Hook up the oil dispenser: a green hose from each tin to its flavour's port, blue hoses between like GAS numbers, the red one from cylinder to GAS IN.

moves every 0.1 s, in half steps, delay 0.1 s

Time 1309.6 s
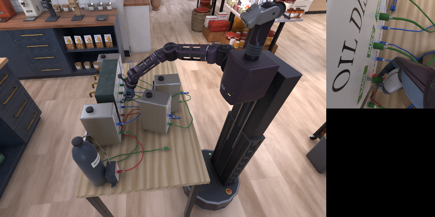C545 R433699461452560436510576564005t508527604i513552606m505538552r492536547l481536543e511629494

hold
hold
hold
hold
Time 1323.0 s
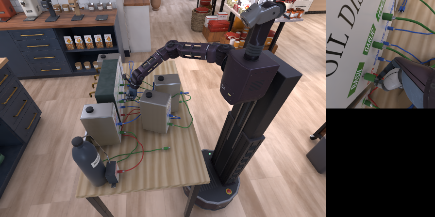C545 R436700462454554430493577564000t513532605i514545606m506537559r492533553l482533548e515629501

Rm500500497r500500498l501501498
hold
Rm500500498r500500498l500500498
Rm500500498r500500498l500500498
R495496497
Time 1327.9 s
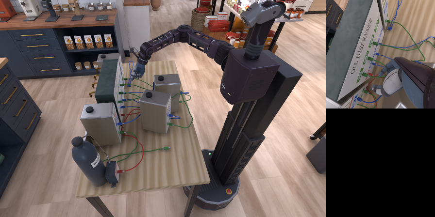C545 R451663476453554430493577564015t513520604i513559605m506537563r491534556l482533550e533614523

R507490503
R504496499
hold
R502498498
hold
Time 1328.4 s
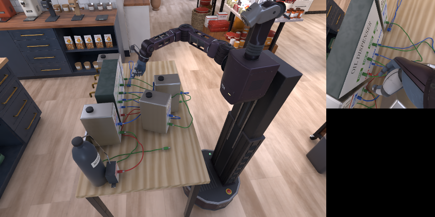C545 R452661477453554430493577564015t513520604i513559605m506537563r491534556l482533550e534613524

R504498501502498502500
R508496509504494501500
R514492520509490502500
R520488531515486505500
R528488541520480508500
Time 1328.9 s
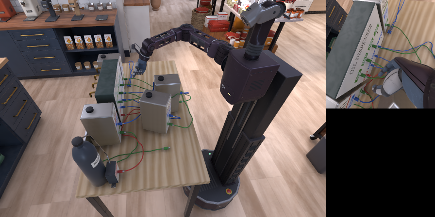C545 R454660480456556430489574566015t513520604i513559605m506537563r491534556l482533550e536613525

R538488552525474512500
R550488558527470515500
R561490564532464518500
R571492564535462522500
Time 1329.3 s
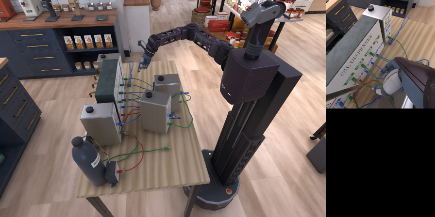C545 R462658491463565433470559574015t513520604i513559605m506537563r491534556l482533550e545615531

R579498562535460524500e606536535
R579502552531464525500e611544528
R575506541526468521500
R565508530522472518500
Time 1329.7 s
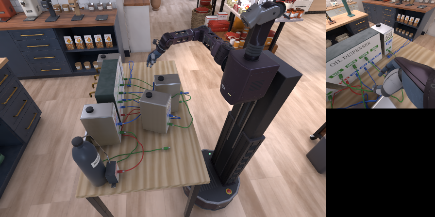C545 R478658504468574441442534574015t513520604i513559605m506537563r491534556l482533550e566622539

R555510522517476515500
R541508514512482512500
R530506508508488509500
R517502505505494505500
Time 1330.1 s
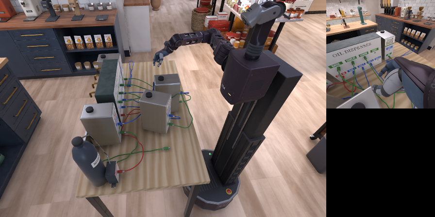C545 R489660509469577445428519567015t513520604i513559605m506537563r491534556l482533550e582627540

hold
R500500498
R499500496500500500500
R500500498
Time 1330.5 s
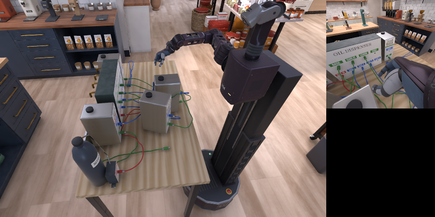C545 R490660509469578445427517566015t513520604i513559605m506537563r491534556l482533550e586628540

R500500498
B499497501
B498491504
B496485506
B495479508
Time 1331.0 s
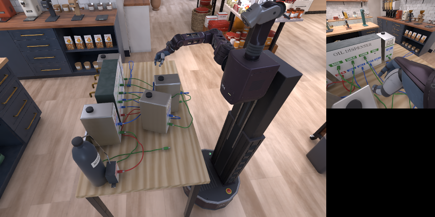C545 R490660510469578445426517566015t513520604i513559605m506537563r491534556l482533550e585628541

B494473511
B493468513
B491463515
B490458517
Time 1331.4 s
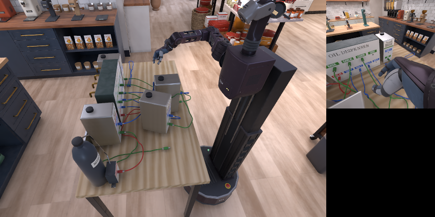C545 R487660518471578444425517563015t513520604i513559605m506537563r491534556l482533550e581628551

B489454519
B489451520
B488447522
B487444523
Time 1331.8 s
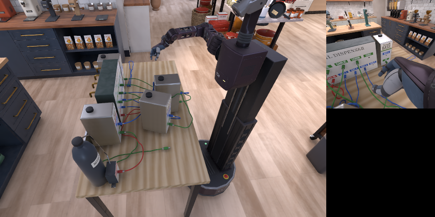C545 R482660531474578443421517559015t513520604i513559605m506537563r491534556l482533550e574628570

B487443523
B487442523
B487441524
B486440525
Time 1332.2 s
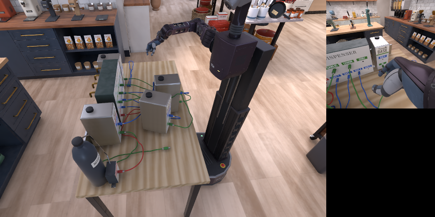C545 R474660547478578441417517554015t513520604i513559605m506537563r491534556l482533550e563628592

B487441524
B487443523
B487445522
B488447522
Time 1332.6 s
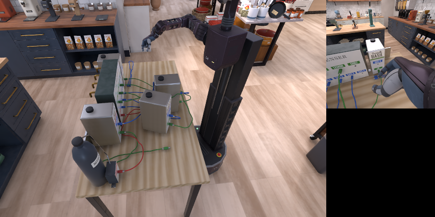C545 R464660564482578439414517547015t513520604i513559605m506537563r491534556l482533550e550628614

B489450520
B490455518
B490459517
B491464515
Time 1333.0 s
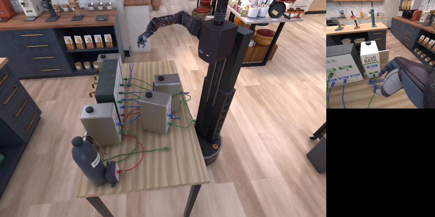C545 R456660576486578439411517542015t513520604i513559605m506537563r491534556l482533550e538627633

B492468513
B494474510
B496480508
B497486506
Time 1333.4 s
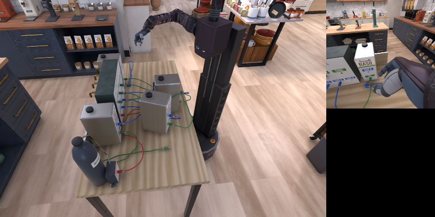C545 R450660585488578438409517538015t513520604i513559605m506537563r491534556l482533550e530627644

B498493503
hold
hold
hold
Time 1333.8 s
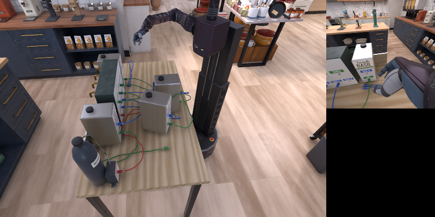C545 R448660587489578438409517537015t513520604i513559605m506537563r491534556l482533550e527627647

hold
hold
hold
R495502497
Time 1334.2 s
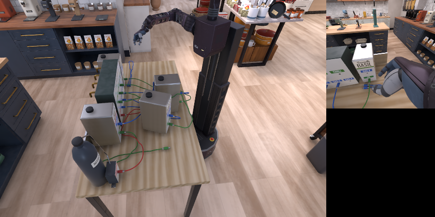C545 R448660586489578438409517538015t513520604i513559605m506537563r491534556l482533550e528628647

R485508497502498502500e490486500
R473518499502496502500e481476497
R462526501503494504500e472474493
R454536503505492505500e463472489
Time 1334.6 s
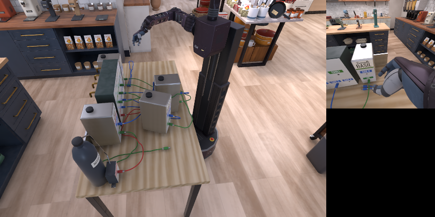C545 R445662587490578438408516536015t513520604i513559605m506537563r491534556l482533550e525625646

R447548502505490505500e454472484
R443562503505490507500e443474478
R445572500506488509500e440484473
R451586499506486509500e437494467
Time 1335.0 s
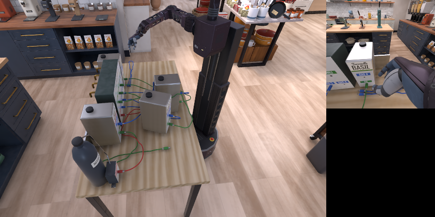C545 R435671588491579440406512530015t513520604i513559605m506537563r491534556l482533550e516620643

R459596500506484509500e436508463
R470606504506484509500
R485610505504484509500
R497608507504484509500e458540459
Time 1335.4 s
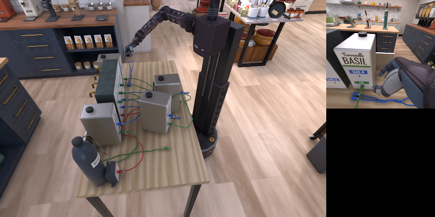C545 R426691588493581442402506520015t513520604i513559605m506537563r491534556l482533550e504621636

R509602506503484507500e471550465
R518594509503486507500
R527582511501488506500
R526566509501490504500
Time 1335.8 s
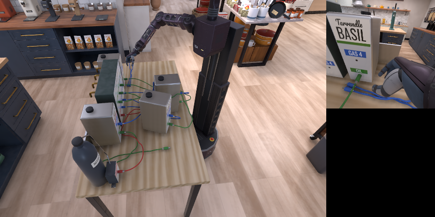C545 R427712590495582443400500508015t513520604i513559605m506537563r491534556l482533550e497629629

R524546508500494502500
R515526503500496502500
R508510500
R504502499
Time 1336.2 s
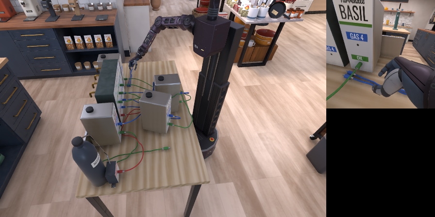C545 R431722592496582442400498503015t513520604i513559605m506537563r491534556l482533550e495636626

hold
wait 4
R503500495
hold
hold
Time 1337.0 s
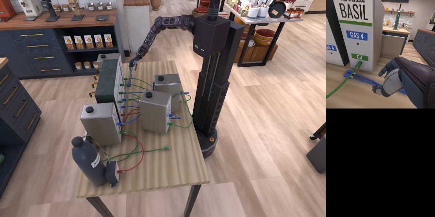C545 R431723592496582443400497503015t513520604i513559605m506537563r491534556l482533550e495636626

R502498498
hold
hold
R498506490t500495501i500505500
R495514483
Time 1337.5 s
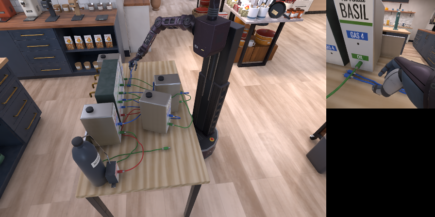C545 R431723591496582443400498503015t513520604i513559605m506537563r491534556l482533550e495636626

R488526472
R483534467t500498500
R480538461
R480538461
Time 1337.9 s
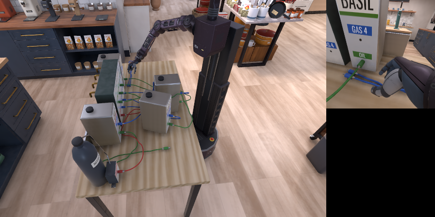C545 R428729586497582442400498503022t512515605i513563605m506537563r491534556l482533550e493641621

R486536470
R492534481
R498530492
R502526498
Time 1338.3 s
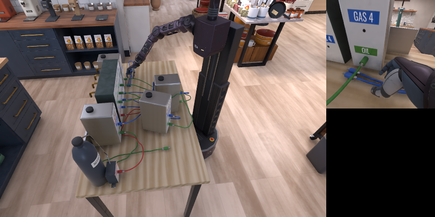C545 R425736581497582442400498502023t512515605i513563605m506537563r491534556l482533550e491649613

R502520500
R504514499t500505500i500495500
R515506503t501509499i501492499m500500499r500500499l500500499
R530502507502498500500t501520495i502482495m500500497r500500497l500500498
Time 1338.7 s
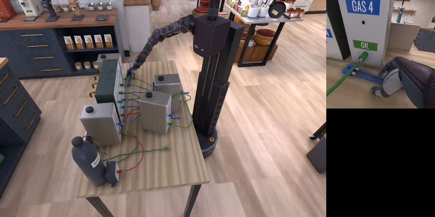C545 R425740581496582442400498503021t514516605i513561606m506537563r491534556l482533550e490653609

R543502512502496502500t502529489i504473489l501500498
R552500517500494502500t498496501i499503501m500500501r500500501l500500501
R556498518498494500500t498488503i498511503r500500502
R558496517500494500500t498486503i498513503
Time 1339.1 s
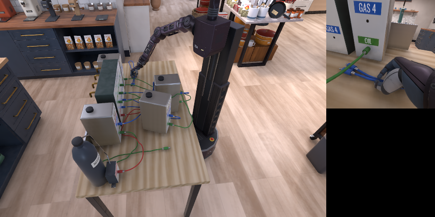C545 R434740584497582443400497500002t514529602i514551603m506537561r492534554l482533549e494652615

R561500519502494500500t499493501i498509502
R561504519500494498500t500499500i499503501
R561504519500494498500i499499500
R561506519502494498500i499493500
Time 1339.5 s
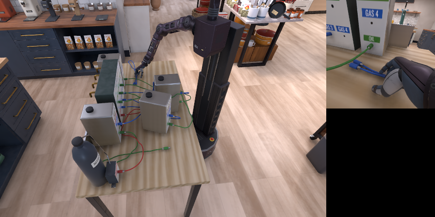C545 R444739587499582442400496496021t512519604i513569606m506537563r491534555l482533550e498648623

R562506517502494498500i499489499
R562506517i499487499
R562506517499494496500i500485498
R560504517501494496500i500484498
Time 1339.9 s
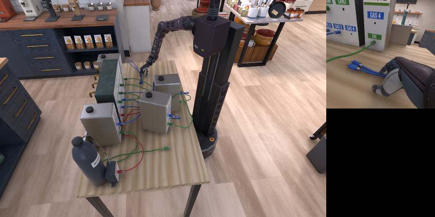C545 R455739591500582443400496493019t513520604i512567606m506537563r491534555l482533550e501645627

R558502515501494496500i500486498
R552496515500494498500i500489498
R532476506
R512458500i500499500
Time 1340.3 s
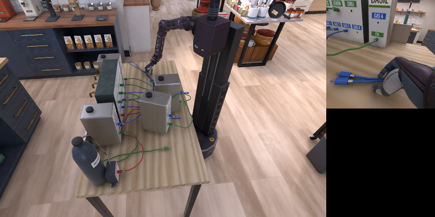C545 R466739595504582443401497489012t513520604i513552604m506537563r491534555l482533550e503642631

R502454498i499506501
R499460496i499507501
R499476496
hold
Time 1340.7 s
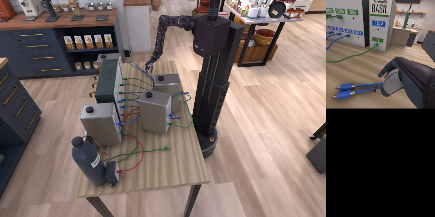C545 R466730595504582443401497489014t513520604i512556605m506537563r491534555l482533550e503634633

hold
hold
hold
R510502490502488500500
R521506482502474500500
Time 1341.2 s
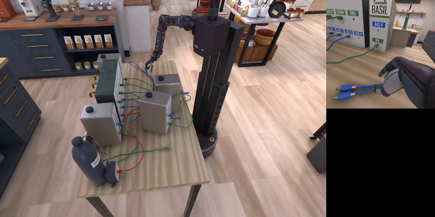C545 R466730595504582443401497488015t513520604i512558605m506537563r491534555l482533550e503633634

R535510469500458500500
R543514461500446498500
R542520463500450498500
R532524474502464500500
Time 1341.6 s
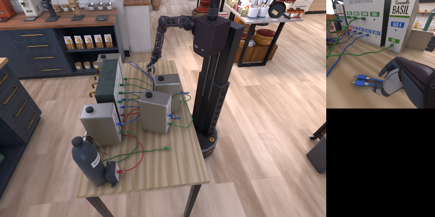C545 R474733589522582447409498459015t513520604i512558605m506537563r491534555l482533550e503635633

R517522484500480500500
R507518493
R502510498
hold
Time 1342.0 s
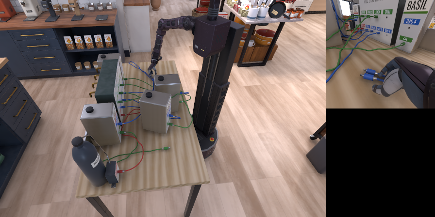C545 R477737586529582450415498448015t513520604i512558605m506537563r491534555l482533550e502640630

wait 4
R500500500
hold
R500500498
hold
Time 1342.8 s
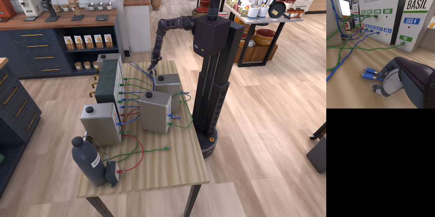C545 R477737587528582450415498448015t513520604i512558605m506537563r491534555l482533550e502641630

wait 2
R502504498e493504493
R501510496
R499512494
R502512498
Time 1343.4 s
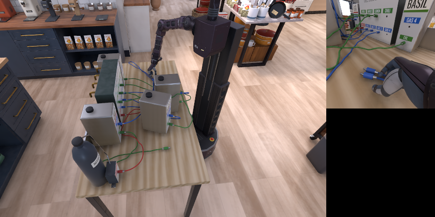C545 R477738586528582450415498448015t513520604i512558605m506537563r491534555l482533550e501641629

R507508505500500502500
R516502511500498502500i500501500
R526502519500496500500
R535502526500492500500t498498501
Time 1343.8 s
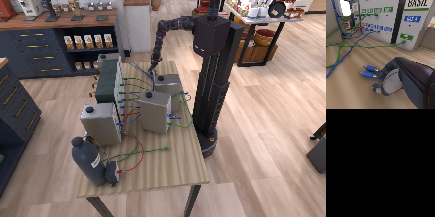C545 R478740587528582450415497447013t514522604i512558605m506537563r491534555l482533550e501643629

R538500529500492500500t498497501
R538500527500492500500
R533494524500492500500t497495501
R524484518
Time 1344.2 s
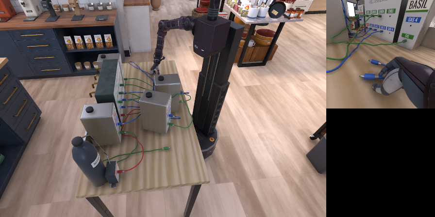C545 R485740593530582451418497443013t514522604i512559605m506537563r491534555l482533550e503642630

R509468504
R492460491t500501499
R473468477498500498500t501502499
R457482466495502497500
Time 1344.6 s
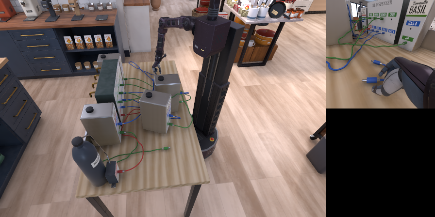C545 R487735595531582452419497441017t512518605i512559605m506537563r491534555l482533550e503636633

R445492458495502495500
R442498454495504495500
R450500461495504497500
R464500472496502499500
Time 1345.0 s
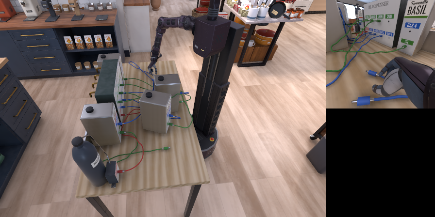C545 R477732587533579449418497443015t512520604i512559605m506537563r491534555l482533550e501637631

R481500483
hold
hold
hold
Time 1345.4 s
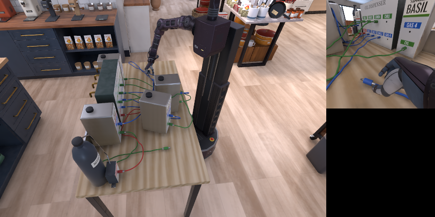C545 R472732583533578447418497443015t512520604i512559605m506537563r491534555l482533550e500640629

R508504488
R512510477500502498500
R516520468
R518526468
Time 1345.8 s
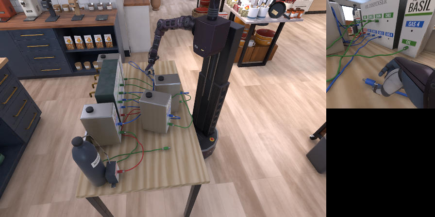C545 R473734581534578447417497444015t512520604i512559605m506537563r491534555l482533550e500641628

R514528477
R506526489
R501522496
R500516498
